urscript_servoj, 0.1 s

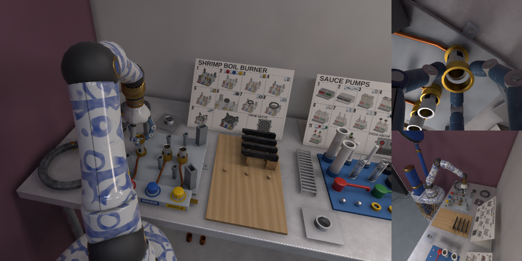R joints -30 26 -17 100 8 56 8, 501 130 91, 0 -1 -100, 100 3 0, 34, tips 0 -24 146, 23 13 146, -22 13 146. Torso joints 447. Base. Camera -159 -168 701, 77 11 -62, 18 -98 6
servoj([-0.5211, 0.4463, -0.2937, 1.7483, 0.1403, 0.9717, 0.1469])
rq_move(194)
set_thumb([0.000, -0.024, 0.146])
set_index([0.023, 0.013, 0.146])
set_middle([-0.022, 0.013, 0.146])
set_torso([0.447])
set_base([0.000, 0.000, 0.0000])

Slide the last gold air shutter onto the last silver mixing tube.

servoj([-0.5177, 0.4492, -0.2920, 1.7656, 0.1425, 0.9513, 0.1417])
rq_move(221)
set_thumb([0.000, -0.015, 0.142])
set_index([0.010, 0.006, 0.140])
set_middle([-0.010, 0.007, 0.141])
